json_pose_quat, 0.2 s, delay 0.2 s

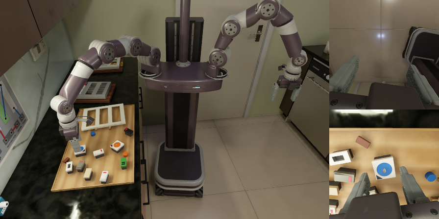R 498 -477 73, -1 0 -100, -93 -36 1, 59. L 181 526 137, 0 0 -100, 0 -100 0, 94. Base. Camera 1131 -27 770, -79 -6 -61, -6 100 -2
{"right": {"position": [0.498, -0.477, 0.073], "rotation": [0.003, 0.823, -0.568, -0.005], "gripper": 0.059}, "left": {"position": [0.181, 0.526, 0.137], "rotation": [0.001, 1.000, 0.000, -0.001], "gripper": 0.094}, "base": [0.000, 0.000, 0.000]}

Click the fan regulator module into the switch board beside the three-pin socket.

{"right": {"position": [0.497, -0.477, 0.054]}, "left": {"position": [0.181, 0.525, 0.137], "rotation": [0.001, 1.000, 0.000, 0.000]}}
